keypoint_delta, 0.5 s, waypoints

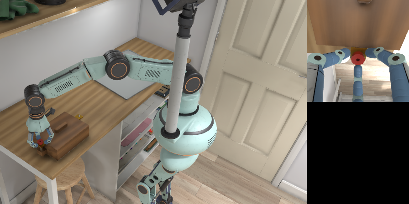R -378 1018 962, 0 100 0, 54 0 -84, 34, tips 0 -25 146, 21 12 147, -21 13 146. Base. Camera 1115, 8 60 79, 99 -13 0

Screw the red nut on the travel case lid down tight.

R500500500489500451511500549t500507500i496498500m506496500
